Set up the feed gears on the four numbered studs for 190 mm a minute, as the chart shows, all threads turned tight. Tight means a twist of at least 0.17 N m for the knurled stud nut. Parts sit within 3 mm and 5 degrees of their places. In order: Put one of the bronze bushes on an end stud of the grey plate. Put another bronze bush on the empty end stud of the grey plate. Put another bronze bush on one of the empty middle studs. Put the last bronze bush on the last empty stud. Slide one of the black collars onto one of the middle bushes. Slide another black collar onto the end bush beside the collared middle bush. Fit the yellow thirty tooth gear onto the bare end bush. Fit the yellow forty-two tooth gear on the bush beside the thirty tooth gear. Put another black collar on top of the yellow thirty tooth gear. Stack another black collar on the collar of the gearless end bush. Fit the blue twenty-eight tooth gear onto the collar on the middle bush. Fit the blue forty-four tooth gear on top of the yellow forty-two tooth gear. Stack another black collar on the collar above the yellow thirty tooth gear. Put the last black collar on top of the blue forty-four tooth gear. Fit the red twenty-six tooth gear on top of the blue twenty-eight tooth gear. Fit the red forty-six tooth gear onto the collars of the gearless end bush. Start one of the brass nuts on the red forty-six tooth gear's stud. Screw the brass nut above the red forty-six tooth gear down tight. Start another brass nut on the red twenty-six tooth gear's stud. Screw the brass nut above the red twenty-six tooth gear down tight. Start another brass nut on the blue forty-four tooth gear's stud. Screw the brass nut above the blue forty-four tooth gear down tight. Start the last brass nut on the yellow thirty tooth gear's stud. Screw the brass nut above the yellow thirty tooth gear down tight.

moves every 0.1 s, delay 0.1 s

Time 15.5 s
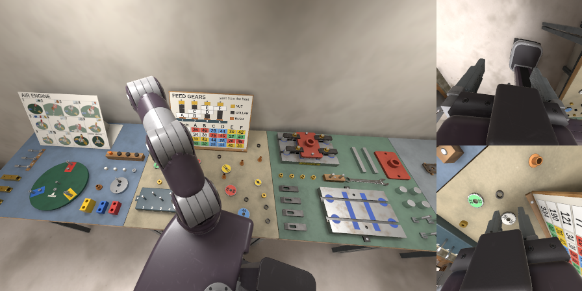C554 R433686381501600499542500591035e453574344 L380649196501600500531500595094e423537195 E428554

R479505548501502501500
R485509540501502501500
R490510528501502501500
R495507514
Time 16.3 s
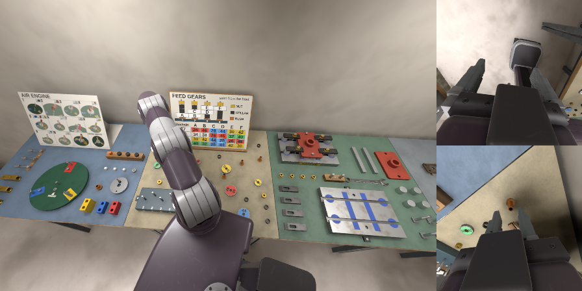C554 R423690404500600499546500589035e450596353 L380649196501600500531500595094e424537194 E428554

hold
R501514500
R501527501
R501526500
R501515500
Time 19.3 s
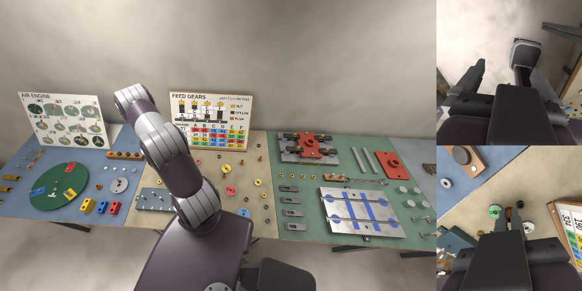C554 R421690371500600500546500589012e445577340 L380649196501600500531500595094e424537194 E428554

R498484445
R498484445
R498485445
R498486445
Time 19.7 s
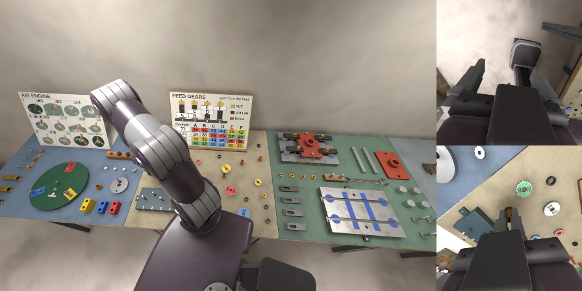C554 R420684348500600500546500589012e443566327 L380649196501600500531500595094e424537195 E428554

R498487446
R498489445
R498492446
R499498455
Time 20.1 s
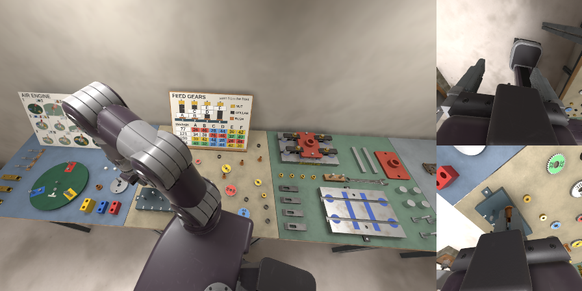C554 R418679326500600500546500589012e441558313 L380649196501600500531500595094e423537195 E428554

R499503468
R500504483
hold
R501499500500500500500
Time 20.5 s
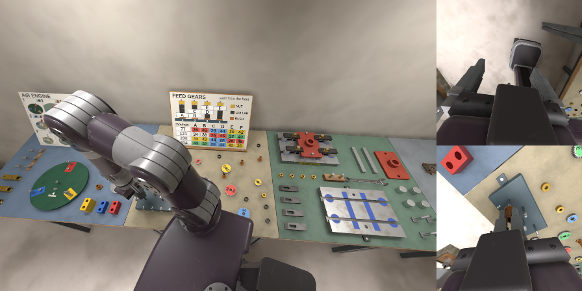C554 R418680315500600500546500589012e439557305 L380649196501600500531500595094e424537195 E428554

R501499500
hold
hold
hold
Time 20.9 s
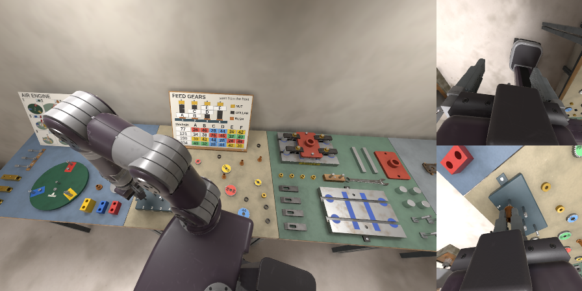C554 R418680314500600500546500589012e438557305 L380649196501600500531500595094e423537195 E428554

hold
R501499501
hold
R500499501
hold
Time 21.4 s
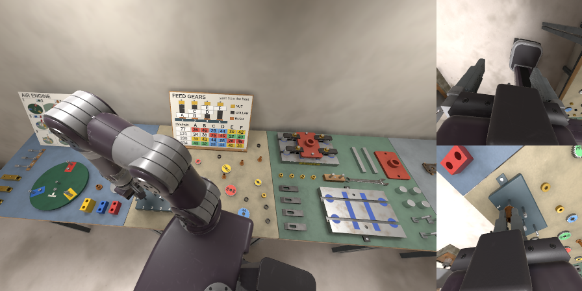C554 R418680315500600500546500589012e439557305 L380649196501600500531500595094e423537195 E428554

hold
hold
R501501500
R501503500
R501505500
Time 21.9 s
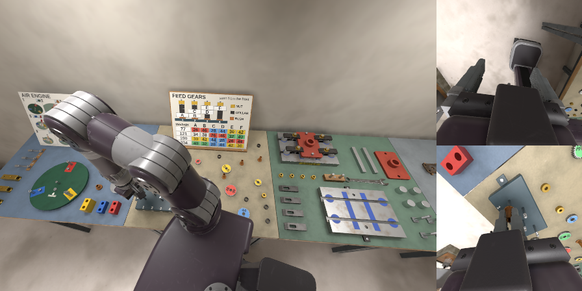C554 R417681315500600500546500589012e438558305 L380649196501600500531500595094e423537195 E428554

R501506500
hold
hold
hold
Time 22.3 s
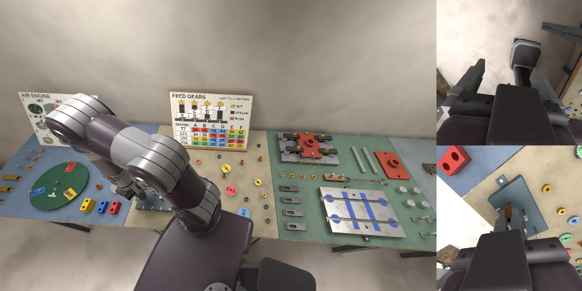C554 R417683315501600500546500589012e437559306 L380649196501600500531500595094e424537195 E428554

R501517500
R501533500
R501529500
R501514500
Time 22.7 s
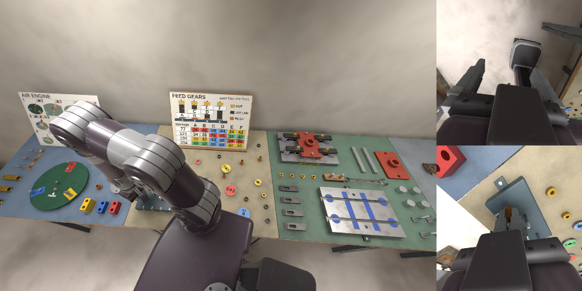C554 R417689315501600500546500589012e433565308 L379649196501600500531500595094e423537195 E428554

R501504499
hold
hold
hold
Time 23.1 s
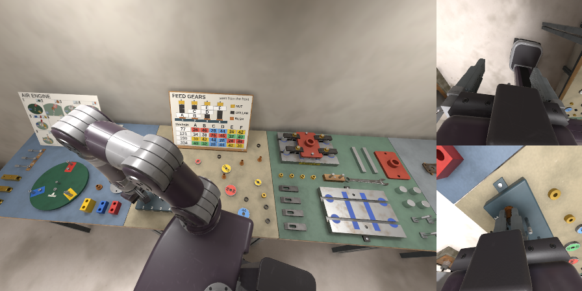C554 R417693315500600500546500589012e431568308 L380649196501600500531500595094e423537195 E428554

R501500500500500500512
hold
hold
hold
R501496500
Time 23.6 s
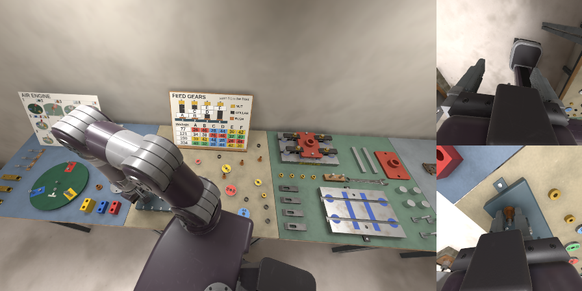C554 R417693315500600500546500589024e432568308 L380649196501600500531500595094e424537195 E428554

R501476500
R504458502
R519465514
R535483529
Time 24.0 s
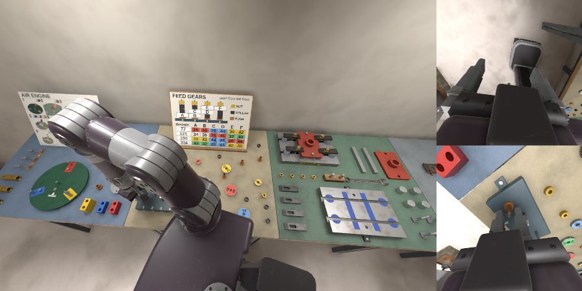C554 R418684315500600500546500589024e437561306 L380649196501600500531500595094e424537195 E428554

R543494538
R544498538
R537502531
R528505522
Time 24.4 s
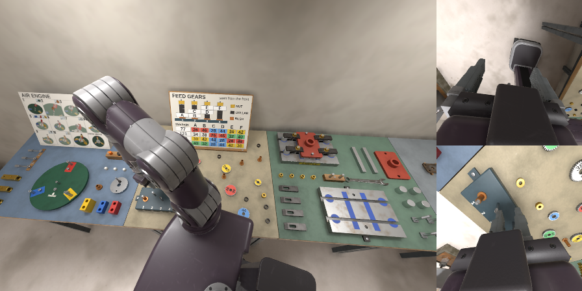C554 R431680327500600499546501589024e448556316 L379649196501600500531499595094e423537195 E428554

R516503511
R506501504
hold
hold
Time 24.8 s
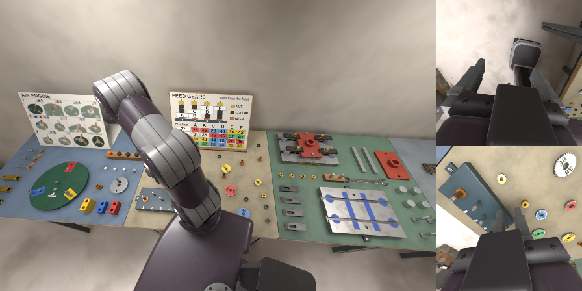C554 R440681334500600500546500589024e452557321 L379649196501600500531500595094e423537195 E428554

B500500499
B498502490
B494504474
B490507456
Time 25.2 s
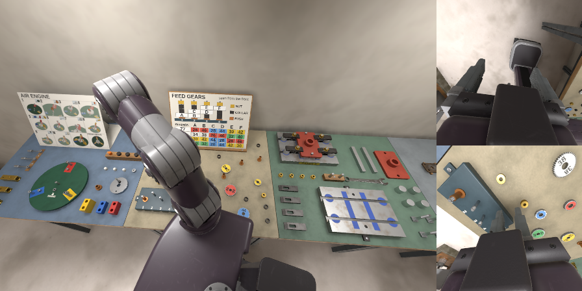C554 R440682334500600500546500589024e453557321 L379649196501600500531500595094e423537195 E428554

B487510443
B486512436
B486511437
R500499499 B488509445
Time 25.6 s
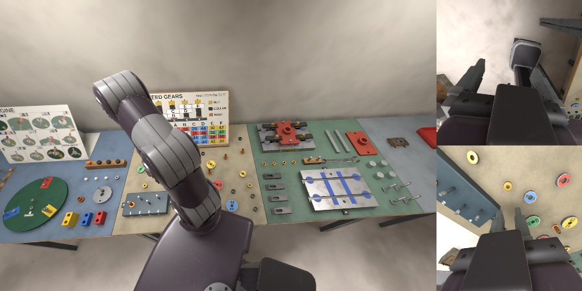C554 R440682334500600500546500589024e452557321 L380649196501600500531500595094e423537194 E428554

B491507459
B496504478
hold
hold
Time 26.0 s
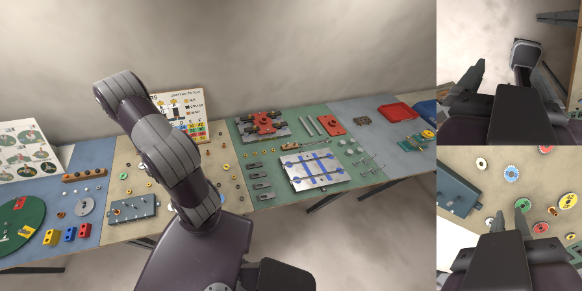C554 R440681335500600500546500589024e451557322 L379649196501600500531500595094e423537195 E428554

hold
hold
hold
R511497507
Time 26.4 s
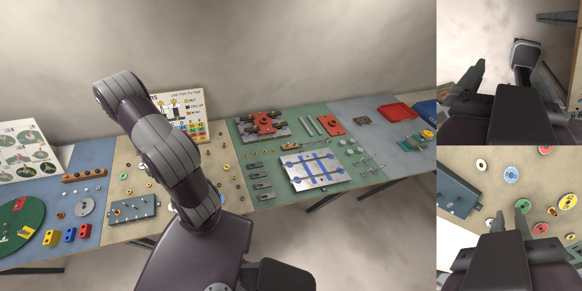C554 R440682334500600500546500589024e452557321 L380649196501600500531500595094e424537195 E428554

R520496516
R531497525
R538500532500501500503
R542502535
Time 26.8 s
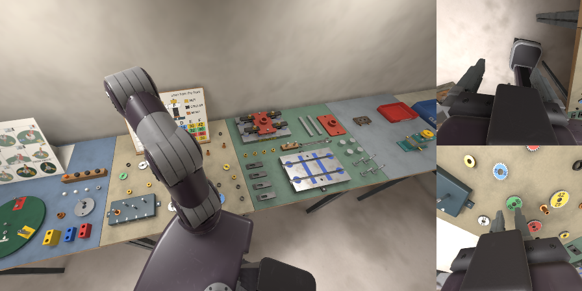C554 R448681340500600500546500589024e458556326 L379649196501600500531499595094e423537195 E428554

R543502535
R543502536
R543503536501501499504
R544504535
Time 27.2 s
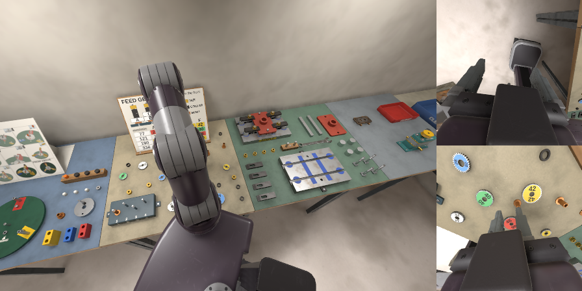C554 R465682355499600499546501589027e471558335 L379649196501600500531500595094e423537195 E428554

R543505535
R543505535
R543505535501500500503
R543505535
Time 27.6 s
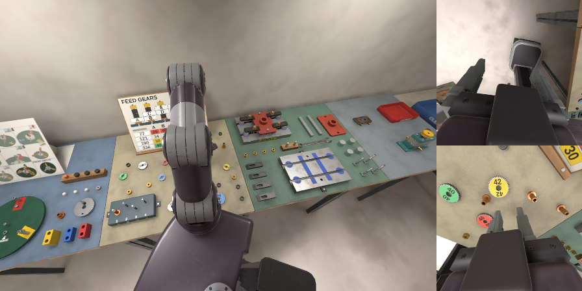C554 R482684369500600499547501588031e483563342 L379649196501600500531500595094e423537194 E428554

R543506535501501499500
R542507535
R541508534
R534508528
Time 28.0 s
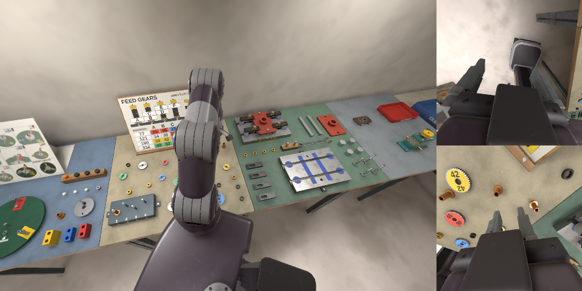C554 R500687383499600499548501588034e495570348 L379649196501600500531500595094e423537194 E428554

R525507520
R514504510
hold
R501499500
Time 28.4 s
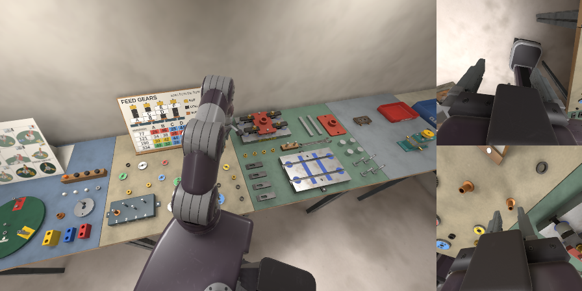C554 R510690392500600499548501588034e501577352 L379649196501600500531500595094e423537194 E428554

hold
R500502500
R499514500
R499526501
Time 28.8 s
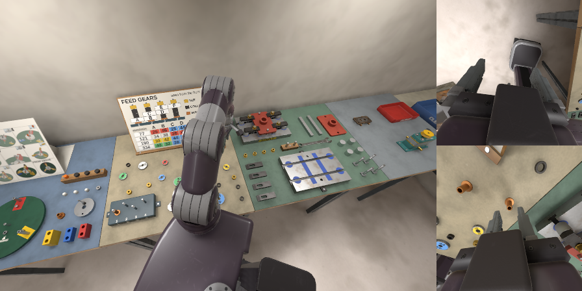C554 R511690392500600500548500588034e501578352 L379649196501600500531500595094e423537194 E428554

R499524501
R499514500
R500505499
hold
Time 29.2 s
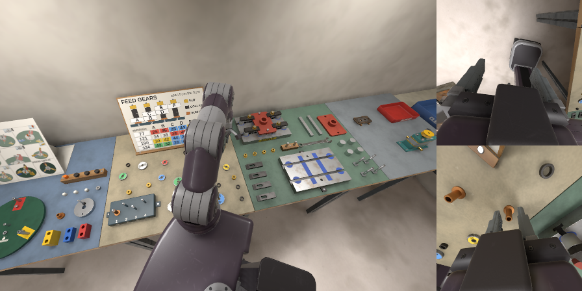C554 R510700393500600499548500588034e501585354 L379649196501600500531500595094e423537194 E428554

hold
R500499499500500500466
hold
hold
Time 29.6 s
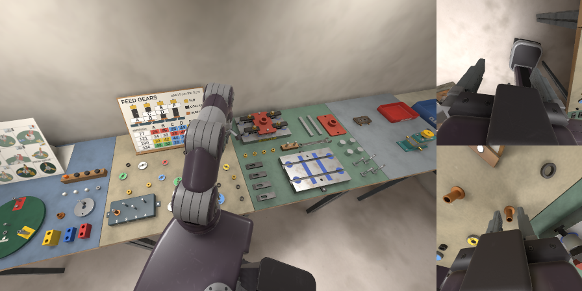C554 R510700393500600500548500588020e501586355 L379649196501600500531500595094e423537194 E428554

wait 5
R500499498
hold
hold
hold
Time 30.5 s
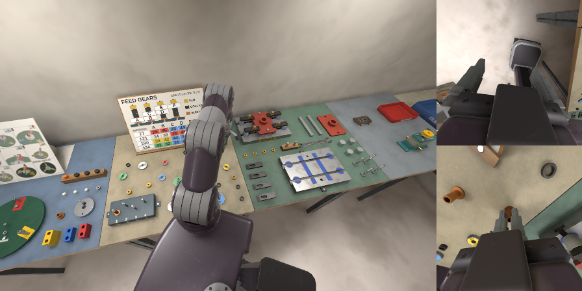C554 R510700393500600500548500588012e501586355 L379649196501600500531500595094e423537194 E428554

R495488497
R487477493
R474471486
R462473479
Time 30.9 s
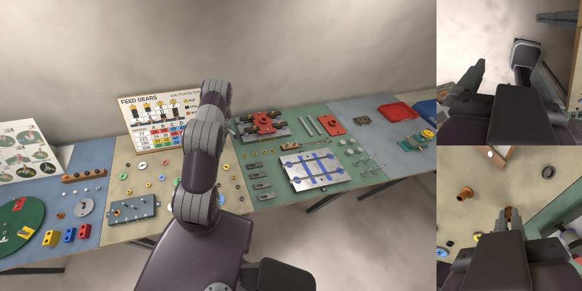C554 R507694391500600500548500588012e499581353 L379649196501600500531500595094e423537194 E428554

R455477475
R453481473
R453485471
R453488469
